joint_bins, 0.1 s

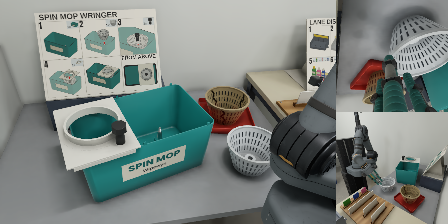R joints -56 122 20 134 35 52 -4, 386 -22 146, 45 31 -84, -82 52 -25, 38. Torso joints 672. Camera -190 466 691, 79 -14 -59, -16 -99 2

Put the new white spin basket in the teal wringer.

128 128 128 128 128 128 128 76 128
